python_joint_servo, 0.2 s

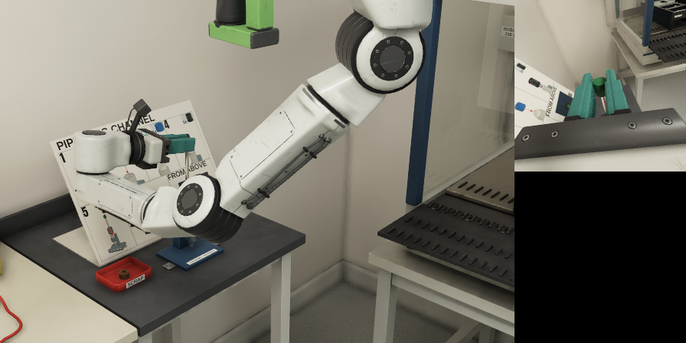R joints -59 42 66 65 -117 -91 -86, 831 16 287, 3 -98 -19, -100 -3 0, 19. Torso joints 580. Base. Camera -357 832 840, 70 -60 -40, -65 -76 0
arm.servo_j([-1.026, 0.740, 1.148, 1.127, -2.046, -1.583, -1.497])
arm.gripper.move(0.019)
torso.move(0.580)
base.move(0.000, 0.000, 0.000)

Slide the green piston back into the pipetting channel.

arm.servo_j([-0.981, 0.716, 1.128, 1.060, -2.072, -1.569, -1.441])
arm.gripper.move(0.013)
